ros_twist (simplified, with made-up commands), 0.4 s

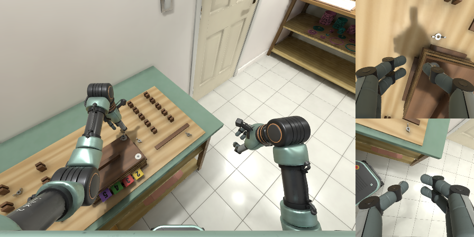R 440 -226 1065, 39 16 -91, 81 -53 26, 19, tips 0 -19 146, 12 18 147, -12 17 147. L 563 274 951, -1 0 -100, -60 -80 1, 27, tips 0 22 145, 12 -22 147, -12 -22 147. Base. Head 0 54. Camera 127 1 1641, 58 0 -81, 0 -100 0

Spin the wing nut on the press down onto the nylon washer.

right_twist: {linear: {x: -0.001, y: -0.002, z: 0.000}, angular: {x: 0.00, y: 0.00, z: 0.00}}
right_gripper: {position: 0.019}
right_thumb: {thumb_x: 0.000, thumb_y: 0.000, thumb_z: 0.000}
right_index: {index_x: 0.000, index_y: 0.000, index_z: 0.000}
right_middle: {middle_x: 0.000, middle_y: 0.000, middle_z: 0.000}
left_twist: {linear: {x: -0.097, y: -0.006, z: 0.001}, angular: {x: 0.01, y: 0.00, z: 0.41}}
left_gripper: {position: 0.027}
left_thumb: {thumb_x: 0.000, thumb_y: 0.003, thumb_z: -0.001}
left_index: {index_x: 0.000, index_y: 0.000, index_z: 0.000}
left_middle: {middle_x: 0.000, middle_y: 0.000, middle_z: 0.000}
cmd_vel: {linear: {x: 0.000, y: 0.000}, angular: {z: 0.000}}
head: {pan: 0.00, tilt: 0.00}
